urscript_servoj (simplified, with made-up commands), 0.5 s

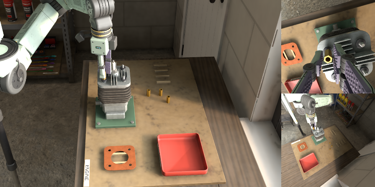R joints -67 107 57 121 57 107 130, 557 5 239, 0 0 -100, 26 97 -1, 19. Torso joints 618. Base. Camera 593 -1036 1005, 7 76 -64, 100 -7 2
servoj([-1.1669, 1.8695, 0.9940, 2.1171, 0.9884, 1.8645, 2.2733])
rq_move(214)
set_torso([0.618])
set_base([0.000, 0.000, 0.0000])

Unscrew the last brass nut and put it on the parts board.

servoj([-1.2334, 1.9679, 1.0344, 2.1175, 0.9399, 1.7687, 1.8908])
rq_move(255)
set_base([0.000, 0.000, 0.0001])
